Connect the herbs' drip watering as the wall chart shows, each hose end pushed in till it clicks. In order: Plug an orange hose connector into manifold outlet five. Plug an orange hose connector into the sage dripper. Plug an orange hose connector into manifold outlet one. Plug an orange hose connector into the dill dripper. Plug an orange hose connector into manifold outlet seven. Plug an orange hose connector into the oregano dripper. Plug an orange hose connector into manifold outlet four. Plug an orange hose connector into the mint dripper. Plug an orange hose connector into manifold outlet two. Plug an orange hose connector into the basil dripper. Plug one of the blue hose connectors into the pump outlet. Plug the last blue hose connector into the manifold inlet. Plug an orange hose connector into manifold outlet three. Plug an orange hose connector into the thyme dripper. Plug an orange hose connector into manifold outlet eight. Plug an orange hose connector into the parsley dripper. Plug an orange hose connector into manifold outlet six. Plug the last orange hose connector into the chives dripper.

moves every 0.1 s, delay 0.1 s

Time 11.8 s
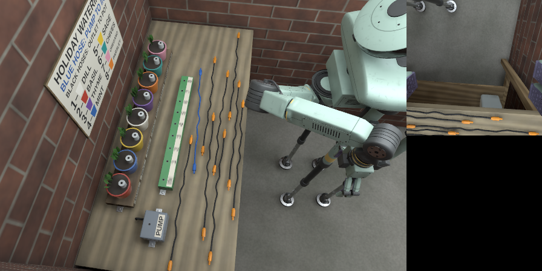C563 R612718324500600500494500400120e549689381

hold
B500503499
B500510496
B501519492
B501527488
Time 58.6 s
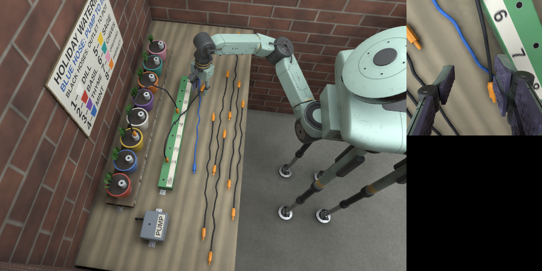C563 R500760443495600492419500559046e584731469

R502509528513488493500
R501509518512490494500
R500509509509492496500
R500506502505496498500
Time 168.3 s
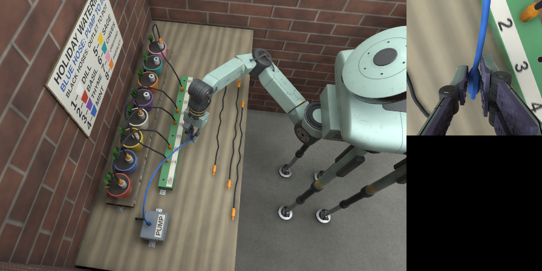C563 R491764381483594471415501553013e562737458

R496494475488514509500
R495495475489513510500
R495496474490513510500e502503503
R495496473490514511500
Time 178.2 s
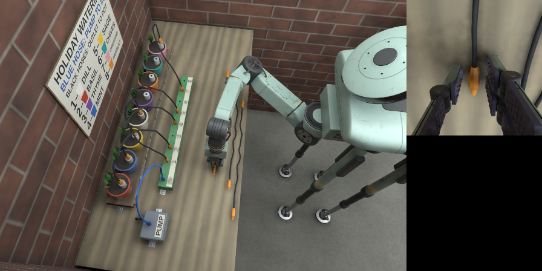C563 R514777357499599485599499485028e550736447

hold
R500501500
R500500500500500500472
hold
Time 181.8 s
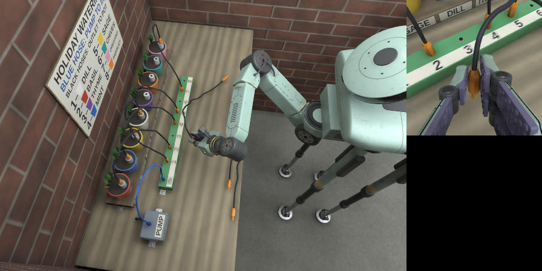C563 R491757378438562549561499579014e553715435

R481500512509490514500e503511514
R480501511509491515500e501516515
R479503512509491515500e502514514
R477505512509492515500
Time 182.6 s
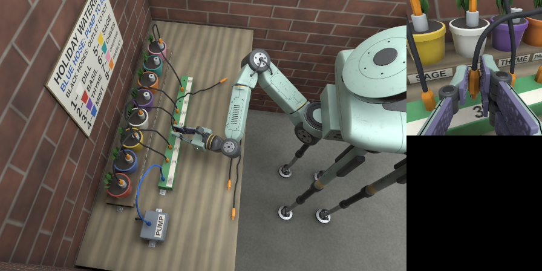C563 R474760387412521542543499590014e555721443

R495501503
R498501501500500501500
hold
R500500500
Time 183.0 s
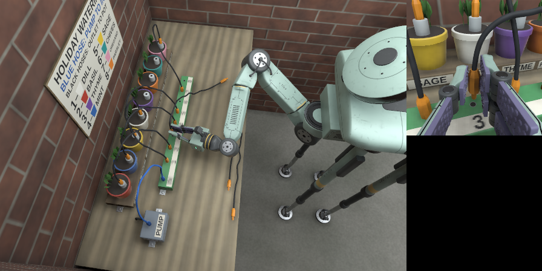C563 R472760388410516540540499591014e555722444

hold
hold
hold
hold
hold
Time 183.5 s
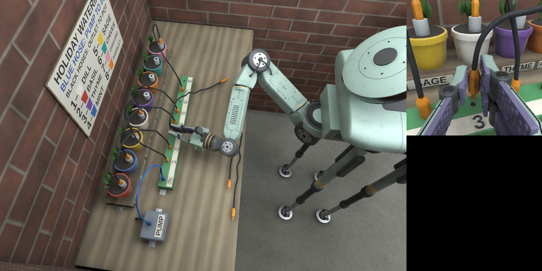C563 R472760388410516540540499591014e555722444

hold
hold
hold
hold
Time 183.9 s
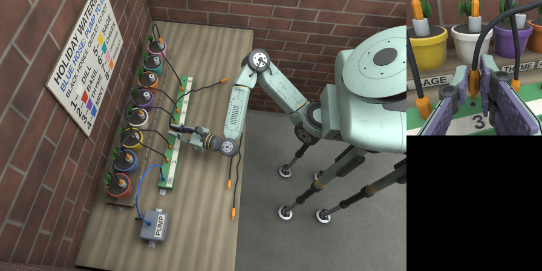C563 R472760388410516540540499591014e555722444

hold
hold
hold
hold
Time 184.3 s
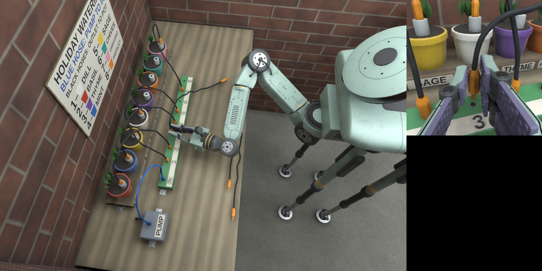C563 R472760388410516540540499591014e555722444

hold
hold
hold
hold
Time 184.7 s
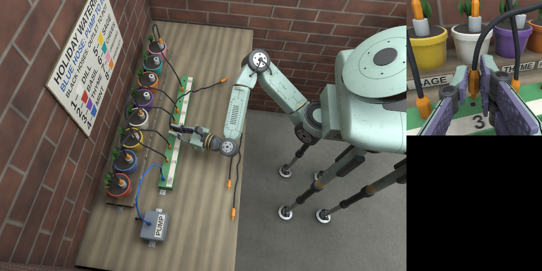C563 R472760388410516540540499591014e555722444

R500503499501500500500
R501506498
R501507499
R500506500
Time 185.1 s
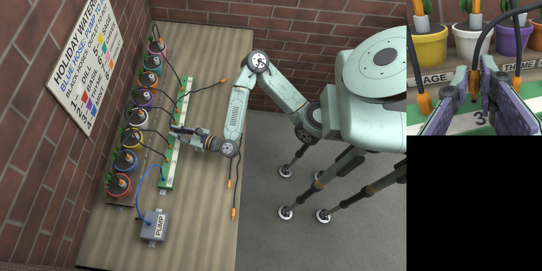C563 R472762387410516540540499591014e555723444

R500507500
R500509500
R500511500
R500513500
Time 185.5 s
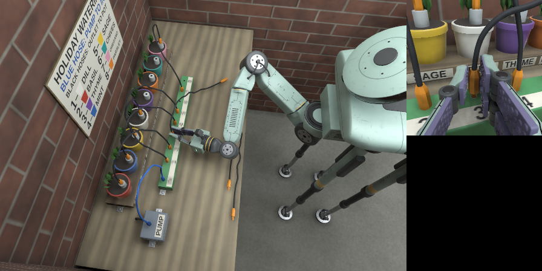C563 R472765387410515540540499591014e553725444

R500512500
R499513501499500497500
R498510501498500495500
R498508501
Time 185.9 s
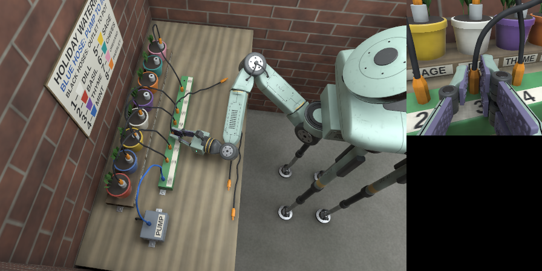C563 R472766387410514540541499591014e552726443

R499504500499500497500
R500500500501499500500
R500499500
R500499500500500500500
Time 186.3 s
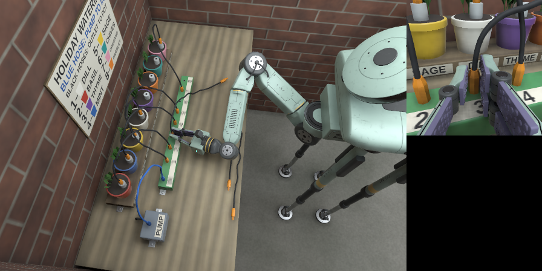C563 R472766387410515540540499592014e553726444

hold
hold
hold
hold
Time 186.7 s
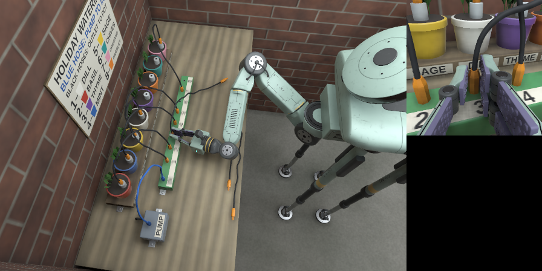C563 R472766387410516540540499592014e553726444

hold
R500499500500500501514
hold
hold
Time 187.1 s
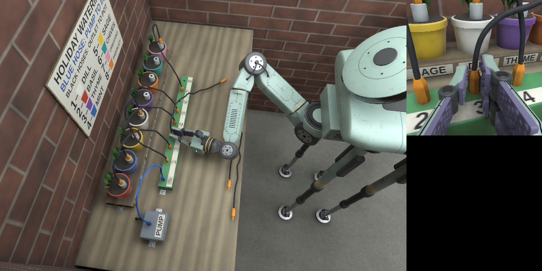C563 R472766387410515540540499592019e553726444

hold
hold
hold
R501500500500500499500e501497499
R509497496500499498500e504493500
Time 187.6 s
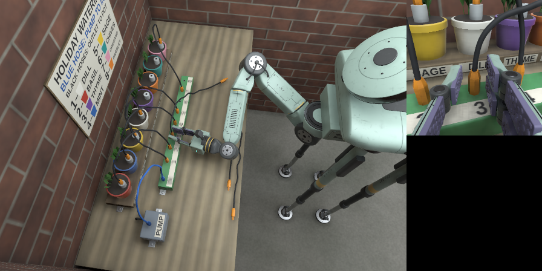C563 R472766387410515540540499592028e553726444

R518493492499497496500e508494505
R526491488497494492500e511505516
R529491487495492488500e514510522
R527492488495490486500
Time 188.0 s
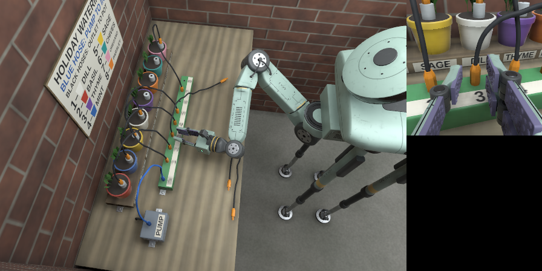C563 R481763383409524534534499594028e557726449

R525492491495489485518
R522494499496489484500e520520527
R520496508497489484500e522529530
R517498517497490484500
